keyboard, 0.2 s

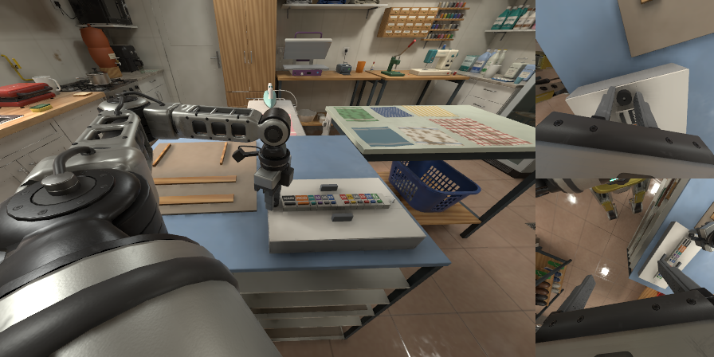R 206 -13 43, 0 100 0, -67 0 74, 110. L 14 352 340, 0 100 0, 44 0 90, 33. Base. Head 48 39. Camera 429, 0 63 78, 100 0 0

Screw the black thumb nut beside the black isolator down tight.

L> a1 s2 q25 z7
